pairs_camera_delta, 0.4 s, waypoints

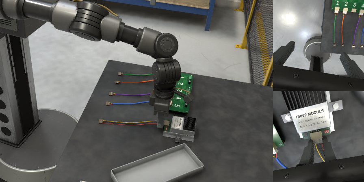R 84 106 1236, -4 80 60, -19 59 -79, 20. L 82 -365 1386, -7 79 61, -34 56 -76, 110. Camera 1676, 7 -79 -61

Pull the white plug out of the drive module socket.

R: position x=-6 y=-3 z=+2 rotation rx=-0.4 ry=+1.3 rz=+1.2 grip=-20 | L: position x=+0 y=+1 z=-1
